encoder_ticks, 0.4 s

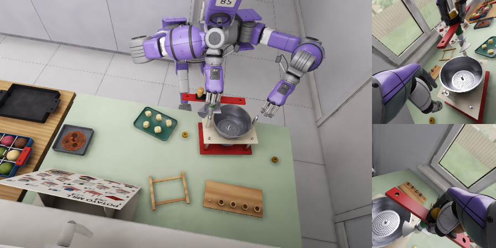R joints 155 38 -81 104 82 -101 73, 533 -119 336, 0 0 -100, 98 -18 0, 23, tips 15 26 124, 21 64 125, 4 64 124, -12 64 121. L joints 139 47 -75 95 99 -75 4, 568 122 268, -1 -1 -100, -68 74 0, 35, tips 15 -22 125, 22 -72 126, 4 -72 125, -13 -73 122. Torso joints 254. Base. Camera 1046 -386 1034, -50 17 -85, 21 98 7
3816,2481,1130,3229,2985,894,2875,23,15,26,124,21,64,125,4,64,124,-12,64,121,3625,2581,1196,3131,3173,1190,2098,35,15,-22,125,22,-72,126,4,-72,125,-13,-73,122,254,0,0,2048

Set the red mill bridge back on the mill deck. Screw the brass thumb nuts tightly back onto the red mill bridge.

3805,2311,1114,3125,2959,898,2945,8,15,45,119,21,54,122,4,57,122,-13,62,121,3611,2658,1216,3080,3188,1157,2008,36,15,-21,125,22,-72,126,4,-72,125,-13,-72,122,254,0,0,2048
